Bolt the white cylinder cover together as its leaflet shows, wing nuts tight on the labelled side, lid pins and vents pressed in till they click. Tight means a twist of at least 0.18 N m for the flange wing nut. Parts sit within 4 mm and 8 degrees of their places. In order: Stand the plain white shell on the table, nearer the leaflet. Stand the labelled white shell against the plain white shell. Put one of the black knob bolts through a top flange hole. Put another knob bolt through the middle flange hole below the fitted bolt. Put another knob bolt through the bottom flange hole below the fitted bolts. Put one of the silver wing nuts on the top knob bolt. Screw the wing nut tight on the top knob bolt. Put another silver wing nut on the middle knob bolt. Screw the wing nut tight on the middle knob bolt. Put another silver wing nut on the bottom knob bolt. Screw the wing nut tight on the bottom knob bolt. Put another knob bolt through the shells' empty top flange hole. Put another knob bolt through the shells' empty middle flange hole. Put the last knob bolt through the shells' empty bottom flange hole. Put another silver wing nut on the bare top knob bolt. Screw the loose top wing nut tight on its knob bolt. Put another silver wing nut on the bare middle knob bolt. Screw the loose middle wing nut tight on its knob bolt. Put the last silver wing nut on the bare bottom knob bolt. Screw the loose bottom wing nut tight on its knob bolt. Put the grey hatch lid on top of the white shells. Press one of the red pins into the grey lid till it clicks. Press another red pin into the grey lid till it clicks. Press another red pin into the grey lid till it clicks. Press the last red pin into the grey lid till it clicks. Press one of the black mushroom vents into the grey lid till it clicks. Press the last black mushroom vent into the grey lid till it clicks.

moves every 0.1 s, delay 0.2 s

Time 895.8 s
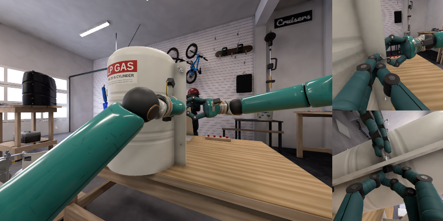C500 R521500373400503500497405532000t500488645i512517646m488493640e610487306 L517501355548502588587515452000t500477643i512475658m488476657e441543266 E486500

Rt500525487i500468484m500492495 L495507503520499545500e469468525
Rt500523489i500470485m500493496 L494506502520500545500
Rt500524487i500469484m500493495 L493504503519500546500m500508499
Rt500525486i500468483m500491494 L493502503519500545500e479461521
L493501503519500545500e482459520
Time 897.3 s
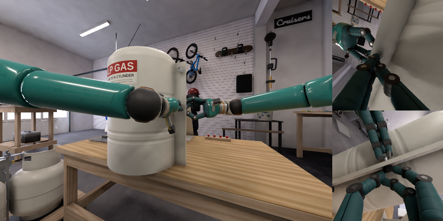C500 R521500373400503500497405531000t500488645i512517646m488492640e610487306 L507501362532502595407523530000t500477643i512475658m488477657e416485294 E486500

L503492498519499546500e515462502
L504494498517500542500e517467501
L503497499511500526500
hold
hold
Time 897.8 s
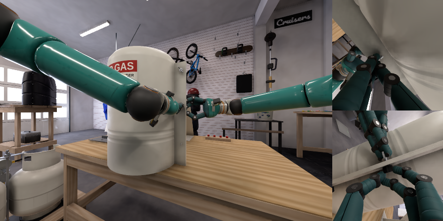C500 R521500373400503500497405531000t500488645i512517646m488492640e610487306 L508495361533494594426436522000t500477643i512475658m488477657e424463296 E486500

L500501500
L500501500498500497500
L496504498491500481500
L493507495483500463500e481529498
L492508494480500456500e482535497
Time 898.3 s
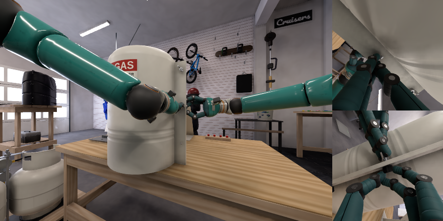C500 R521499373400503500497405531000t500488645i512517646m488492640e610486306 L509495361534493594431431520000t500477643i512475658m488477657e424462296 E486500

L495507494481500455500e484535496
L497510496480500455500
L500507498481500455500
L502508499481500455500e492541492
L504507499481501455500e497536492
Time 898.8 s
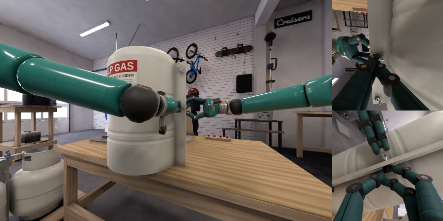C500 R521500373400503500497405531000t500488645i512517646m488492640e610487306 L506500358531502595405509531000t500477643i512475658m488476657e415481294 E486500

L505506498481501455500e499537490
L506506497480500455500e501540488
L507504496480500455500e504541487
L508502496481500455500e507540486
L508501496481500455500e510540484
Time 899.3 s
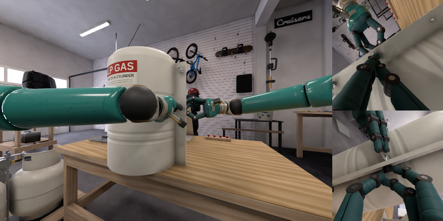C500 R521500373400503500497405531000t500488645i512517646m488492640e610487306 L508505357535509593450586511000t500477643i512475658m488476657e414503289 E486500

L507499496481500455500e513540482
L507498496481501456500e517539481
L508497496481501455500e521538479
L507495497481500456500e525535478
L505493498481500455500e529534476
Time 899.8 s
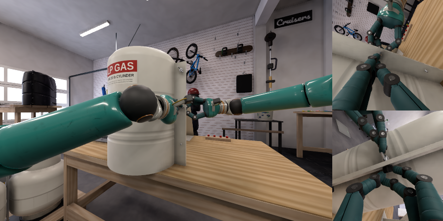C500 R521500373400503500497405532000t500488645i512517646m488492640e610487306 L513505355543509590533591475000t500477643i512475658m488476657e420524280 E486500

L504493498481500456500e532531475
L503493499482500459500e534526476
L503495503490500475500e523513486
L504499506498500494500e508501500
L503503508508499518500e489487514
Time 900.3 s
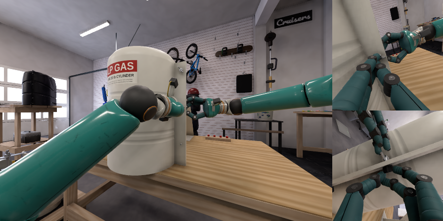C500 R521500373400503500497405531000t500488645i512517646m488492640e610487306 L516501354548503588585523453000t500477643i512475658m488476657e436541268 E486500

L502507508516499537500e475476524
L498507506520500544500e469470526
L495507503520500545500e469467524
L494505503520500545500e473464523
L493503503520500545500e477462522
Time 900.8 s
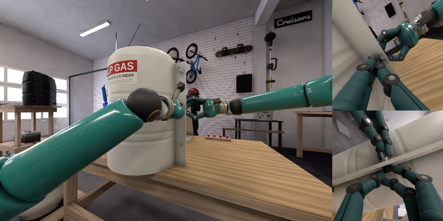C500 R521500373400503500497405532000t500488645i512517646m488492640e610487306 L517503358546505588569561460000t500477643i512475658m488476657e430533275 E486500

L493502503519500545500e482461520
L493501503519499545500e486460518
L493500503519499545500e489459517
L493498503519500545500e492459515
L494497503519500545500e495460513
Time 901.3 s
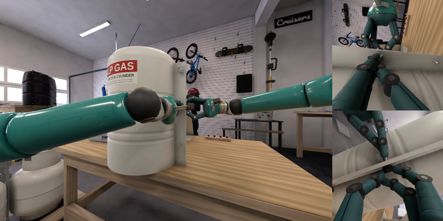C500 R521500373400503500497405531000t500488645i512517646m488492640e610487306 L512506360539509592494600493000t500477643i512475658m488477657e418513286 E486500

L494496503519500546500e499459512
L495495503519499545500e501460510
L496494503519499545500e505460509
L498493502519500545500e506462507
L499493501519500545500i500510499e509463506
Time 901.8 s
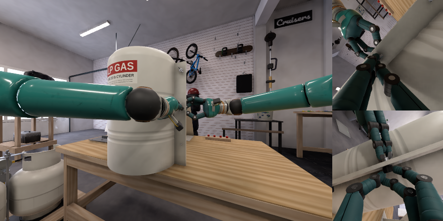C500 R521500373400503500497405531000t500488645i512517646m488492640e610487306 L508503361533504594421556525000t500477643i512474658m488477657e416491293 E486500

L501492500519499545500e512462505
R501499500 L502492500519499545500e513462503
L503493499519499545500e517464502
L504494498519499542500i500509499e519467501
L503497499511500526500
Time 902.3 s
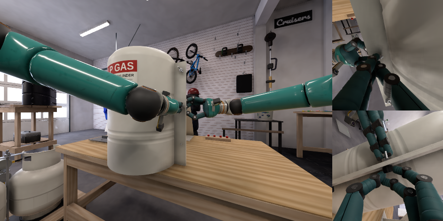C500 R521500373400503499497405531000t500488645i512517646m488492640e610487306 L508498362532497595410467529000t500477643i512475658m488477657e420470296 E486500

L501499500503500509500
hold
Li500509499
L499501500498500497500
L496504498491500481500
